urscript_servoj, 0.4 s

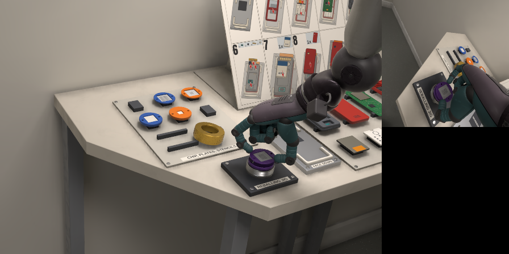R joints -3 51 4 128 -26 -35 -3, 423 118 36, 0 1 -100, 82 57 1, 25, tips 17 19 107, 17 74 108, 6 45 63, -10 42 56, -22 42 51. Torso joints 774. Base. Camera -221 682 608, 72 -46 -53, -49 -87 9
servoj([-0.0606, 0.8846, 0.0740, 2.2322, -0.4623, -0.6064, -0.0475])
rq_move(188)
set_thumb([0.017, 0.019, 0.107])
set_index([0.017, 0.074, 0.108])
set_middle([0.006, 0.045, 0.063])
set_ring([-0.010, 0.042, 0.056])
set_little([-0.022, 0.042, 0.051])
set_torso([0.774])
set_base([0.000, 0.000, 0.0000])

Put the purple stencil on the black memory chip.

servoj([-0.0441, 0.9194, 0.0754, 2.2222, -0.4906, -0.6424, -0.0566])
rq_move(229)
set_thumb([0.017, 0.024, 0.106])
set_index([0.017, 0.069, 0.106])
set_ring([-0.011, 0.043, 0.055])
